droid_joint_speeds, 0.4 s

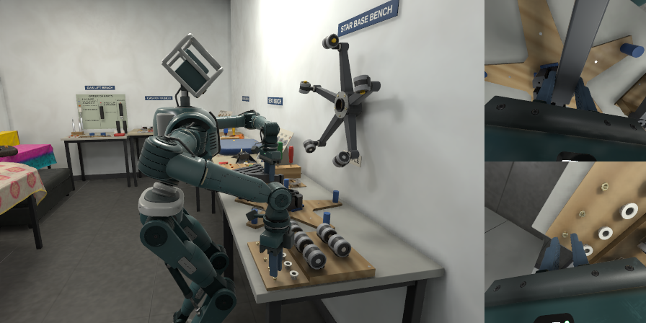R joints 80 107 -103 111 -95 68 -137, 259 -530 39, 1 0 -100, 62 78 1, 20. L joints 93 11 -93 101 -87 87 104, 374 -32 146, -1 0 -100, -24 97 0, 33. Torso joints 344. Base. Camera 53 -1190 500, 17 96 -23, 99 -17 0

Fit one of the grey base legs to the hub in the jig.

[0.00, 0.00, 0.00, 0.00, 0.00, 0.00, 0.00, 0.81, -0.12, -0.42, -0.10, -0.48, -0.08, -0.10, 0.81, 1.00, 0.000, 0.000, 0.000, 0.000]
